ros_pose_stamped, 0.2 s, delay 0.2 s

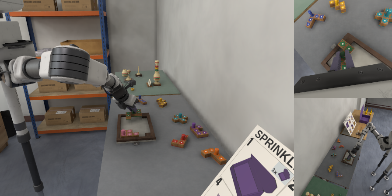R 673 152 71, 42 46 -79, 75 -67 1, 15. Base. Camera 593 -801 507, 15 92 -36, 99 -16 -1
pose: {position: {x: 0.6731, y: 0.1522, z: 0.0708}, orientation: {x: -0.862, y: -0.387, z: -0.300, w: 0.130}}
gripper: {position: 0.0145}
base: {forward: 0.0000, left: 0.0000, turn_left: 0.000}

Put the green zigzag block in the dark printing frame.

pose: {position: {x: 0.6730, y: 0.1508, z: 0.0693}, orientation: {x: -0.863, y: -0.386, z: -0.300, w: 0.129}}
gripper: {position: 0.0000}
base: {forward: -0.0002, left: 0.0001, turn_left: 0.000}
